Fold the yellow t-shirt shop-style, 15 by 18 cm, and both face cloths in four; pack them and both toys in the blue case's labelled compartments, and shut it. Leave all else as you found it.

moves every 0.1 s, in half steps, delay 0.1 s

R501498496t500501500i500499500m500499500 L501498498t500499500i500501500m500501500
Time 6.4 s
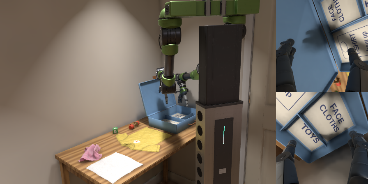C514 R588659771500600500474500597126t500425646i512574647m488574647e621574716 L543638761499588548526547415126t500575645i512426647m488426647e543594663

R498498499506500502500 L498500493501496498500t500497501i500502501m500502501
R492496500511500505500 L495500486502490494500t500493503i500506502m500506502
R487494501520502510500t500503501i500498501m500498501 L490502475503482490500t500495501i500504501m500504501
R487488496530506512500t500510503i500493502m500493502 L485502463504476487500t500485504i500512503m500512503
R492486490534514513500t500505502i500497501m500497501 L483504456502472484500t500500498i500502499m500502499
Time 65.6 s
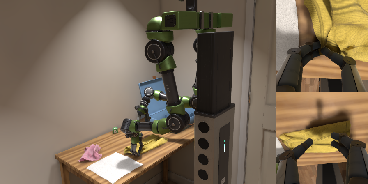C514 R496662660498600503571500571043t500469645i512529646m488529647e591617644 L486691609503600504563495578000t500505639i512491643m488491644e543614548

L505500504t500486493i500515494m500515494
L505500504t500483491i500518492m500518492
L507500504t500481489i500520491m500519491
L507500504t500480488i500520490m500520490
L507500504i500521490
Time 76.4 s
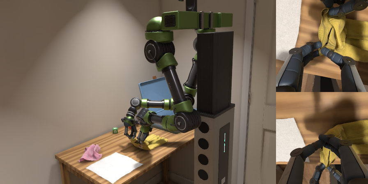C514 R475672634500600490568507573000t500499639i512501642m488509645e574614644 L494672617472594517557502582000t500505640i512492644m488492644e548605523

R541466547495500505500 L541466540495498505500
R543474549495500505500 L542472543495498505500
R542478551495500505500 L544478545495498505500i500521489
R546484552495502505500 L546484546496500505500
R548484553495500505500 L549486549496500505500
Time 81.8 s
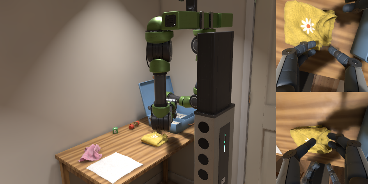C514 R518668687489597478567524570028t500477646i512522647m488522647e593617647 L536669663471594516557503582030t500524645i512477647m488477646e521617556

R483460495507500496500 L456460450504498493500
R483472495507500498500 L455466452503496490500
R484482498507500498500 L452472456501494490500
R484486498505500497500 L448474457499494489500
R486488498505500495500 L443476457499494489500
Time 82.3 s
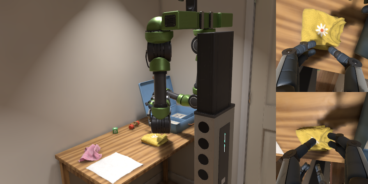C514 R514662686492598483567518572028t500477646i512522647m488522647e592617648 L526662653477596517555498583030t500524645i512477647m488477646e520616543

R486490498507500496500 L439478458499492489500
R487492496507500498500 L436482460499492489500
R487492496507500498500 L436482462499492487500
R487492494507500498500 L436486462497494487500
R488492492507500498500 L435490464497494487500
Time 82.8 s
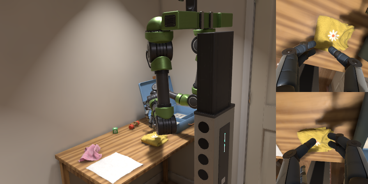C514 R511660686495599488568513572028t500477646i512522647m488522647e590617649 L512658644486598515550494586030t500524645i512477647m488477646e527614536

R489492489507500498500 L437494466499494489500
R491492487507500498500 L436496470501494490500
R492492485507500498500 L435498472500494492500
R493492481507500498500 L435500474500494492500
R493494479507500498500 L432500475500494492500
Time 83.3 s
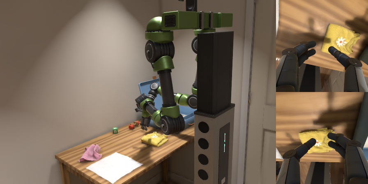C514 R508659683496600493568508573028t500477646i512522647m488522647e590617648 L498657638493599515546490588030t500524645i512477647m488477646e535614538

R494494478507500498500 L432498477500494492500
R494494476505500497500 L429498480500494492500
R493492471505500497500 L428498482500496492500
R496494470505500497500 L427500486500496492500
R496494468507500498500 L429500487500496492500
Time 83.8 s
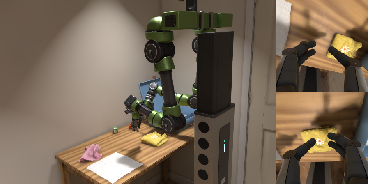C514 R507658678499600497568503573028t500477646i512522647m488522647e591617646 L483657634500599515542486590030t500524645i512477647m488477646e535616548

R497496472507500498500 L441500490502496492500
R498496479 L455498492502496494500
R499498487 L474498495
R502498494
hold
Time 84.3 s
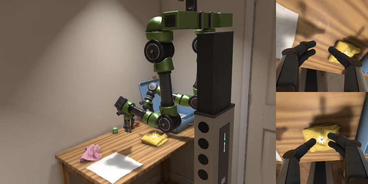C514 R506657674500600500568500573028t500477646i512522647m488522647e592617645 L474657632504599516539484591030t500524645i512477647m488477646e532617554

hold
L502498501
hold
hold
L502500501
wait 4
B495506500
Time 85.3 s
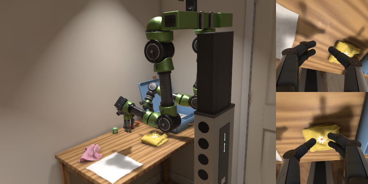C514 R506657674500600500568500573028t500477646i512522647m488522647e592617645 L474657633503599516539484591030t500524645i512477647m488477646e532617554

B488516500
B479528500
B471537501
B465544501
L500498492 B462549501
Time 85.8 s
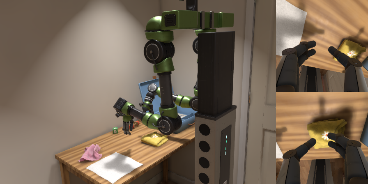C514 R505657659500600500568501573028t500477646i512522647m488522647e590617626 L472657617503599516539484591030t500524645i512477647m488477646e531617535

B461550501
B463547501
B467542501
B473534501
B480525501
